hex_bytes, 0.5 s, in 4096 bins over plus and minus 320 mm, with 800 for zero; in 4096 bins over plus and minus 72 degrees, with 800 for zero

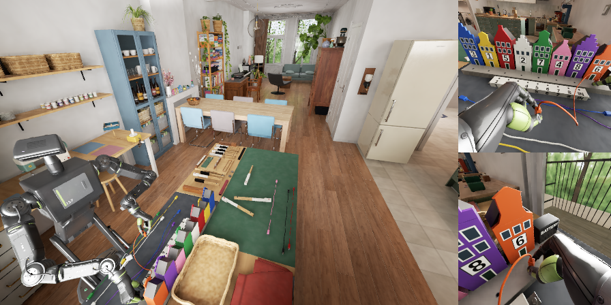R -409 1028 441, 58 79 19, 28 3 -96, 0, tips 15 37 125, 16 59 126, 7 45 63, -10 43 56, -22 42 51. L -516 982 739, 7 78 -63, -99 -1 -12, 1, tips 16 -36 124, 16 -59 125, 7 -45 63, -10 -43 56, -22 -42 51. Base. Camera 1077, -1 51 86, 100 2 0

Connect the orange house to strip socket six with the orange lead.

7CA7FB835800800800FFF8038377E580E7C67E5800800800800800800800800800800800800800800800FFE800800800800800800800800800800800800800800800800800800
